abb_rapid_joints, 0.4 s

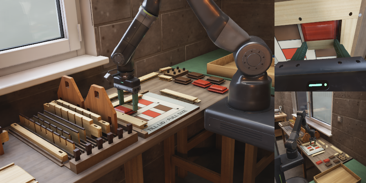R joints -33 49 95 0 36 -57, 486 199 839, 0 0 -100, 100 -1 0, 71. Torso joints 484. Base. Camera -434 1043 1359, 67 -66 -35, -71 -70 -6
MoveAbsJ [-33.0,49.2,94.8,0.0,35.9,-56.6], vmax, fine, tool0;
g_MoveTo 70.8;
Set_torso [484.2];
Set_base [0.0,0.0,0.0];

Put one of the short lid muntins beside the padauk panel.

MoveAbsJ [-33.1,49.3,94.7,-0.1,36.0,-56.5], vmax, fine, tool0;
g_MoveTo 85.8;
